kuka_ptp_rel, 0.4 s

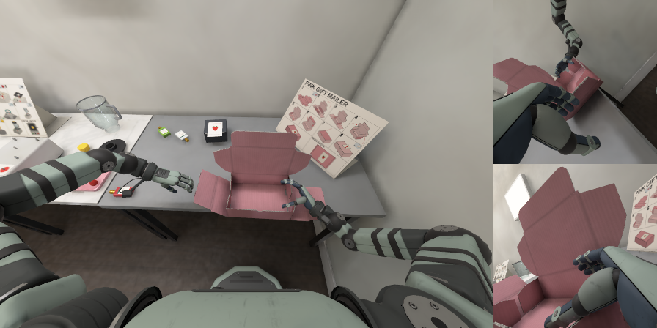R joints 58 60 55 101 -58 -19 -45, 428 -144 883, 9 99 -13, 95 -4 32, 81, tips 9 -10 103, 18 84 106, 3 85 105, -10 85 102. L joints 110 64 49 96 31 -50 -135, 431 244 901, -1 -28 -96, 5 96 -28, 54, tips 13 -6 104, 18 -73 106, 3 -73 105, -11 -73 102. Torso joints 727. Base. Head 0 52. Camera 128 1 1453, 61 0 -79, 0 -100 0

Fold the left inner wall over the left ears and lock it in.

R: PTP_REL {A1 -0.03, A2 -0.05, A3 0.04, A4 -0.09, A5 0.01, A6 0.00, A7 0.06}
R: GRIP(58.9)
R: SET_thumb({thumb_x 2.9, thumb_y 10.0, thumb_z 2.4})
R: SET_index({index_x -0.5, index_y -2.1, index_z 0.9})
R: SET_middle({middle_x 0.0, middle_y -1.6, middle_z 0.1})
L: PTP_REL {A1 -0.24, A2 -2.35, A3 2.99, A4 6.02, A5 -2.32, A6 6.48, A7 7.40}
L: GRIP(54.0)
